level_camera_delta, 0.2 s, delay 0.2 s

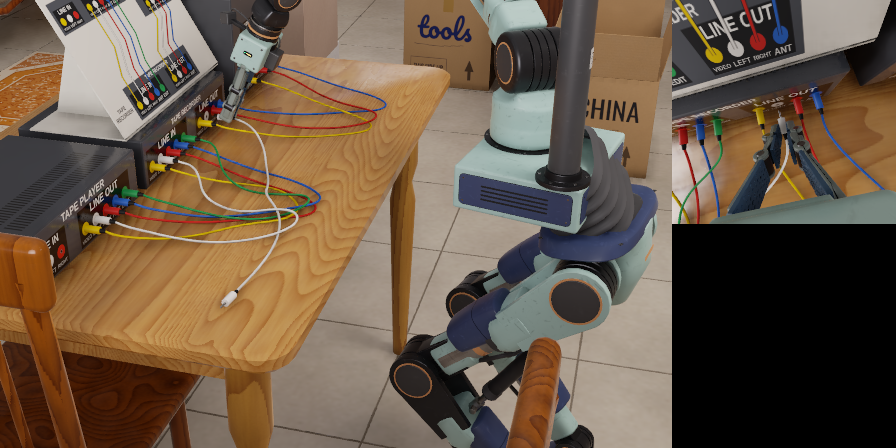R -220 758 1908, -40 91 13, 29 0 96, 11. Base. Camera 1571, -1 47 88, 100 1 0

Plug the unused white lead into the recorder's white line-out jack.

R498499500500500500489
